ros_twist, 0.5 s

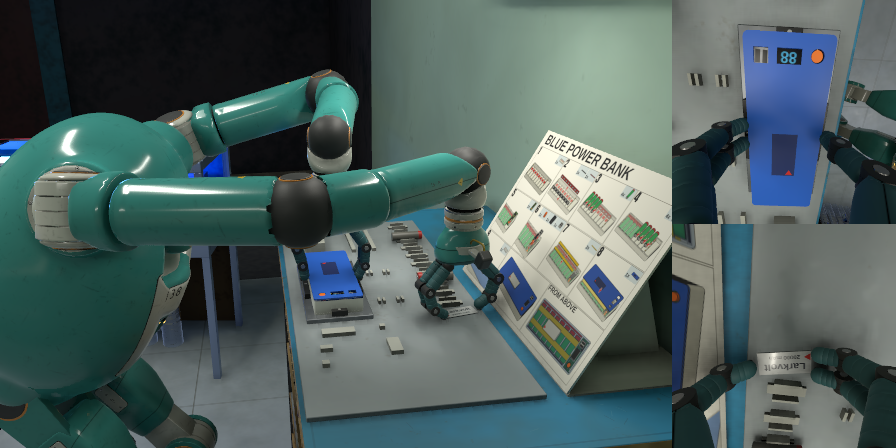R 636 -103 11, 0 0 -100, -93 -37 0, 53, tips 0 -36 132, 12 34 134, -12 34 134. L 423 -30 51, -1 1 -100, -98 -19 1, 76, tips 0 48 146, 12 -45 147, -12 -45 147. Base. Camera 512 -1047 481, -7 94 -32, 100 7 -2

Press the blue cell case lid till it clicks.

right_twist: {linear: {x: 0.000, y: 0.000, z: 0.000}, angular: {x: 0.00, y: 0.00, z: 0.00}}
right_gripper: {position: 0.052}
right_thumb: {thumb_x: 0.000, thumb_y: 0.000, thumb_z: 0.000}
right_index: {index_x: 0.000, index_y: 0.000, index_z: 0.000}
right_middle: {middle_x: 0.000, middle_y: 0.000, middle_z: 0.000}
left_twist: {linear: {x: 0.000, y: 0.000, z: 0.000}, angular: {x: 0.00, y: 0.00, z: 0.00}}
left_gripper: {position: 0.085}
left_thumb: {thumb_x: 0.000, thumb_y: 0.021, thumb_z: 0.000}
left_index: {index_x: 0.000, index_y: -0.018, index_z: 0.000}
left_middle: {middle_x: 0.000, middle_y: -0.017, middle_z: 0.000}
cmd_vel: {linear: {x: 0.000, y: 0.000}, angular: {z: 0.000}}
